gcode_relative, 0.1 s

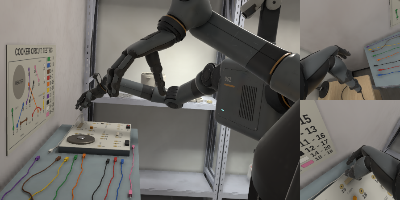R 522 -758 128, 55 29 -78, 29 -95 -15, 7, tips 17 31 124, 25 63 125, 6 44 75, -13 40 66. L 547 184 372, 0 0 -100, -100 0 0, 96, tips 17 13 122, 29 -106 123, 6 -107 125, -18 -107 121. Base. Camera 769 811 468, -37 -91 -17, -93 36 8

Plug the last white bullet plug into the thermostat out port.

T1 G91 G1 X14.1 Y24.1 Z0.8 A-0.3 B0.6 C2.9 S6.6
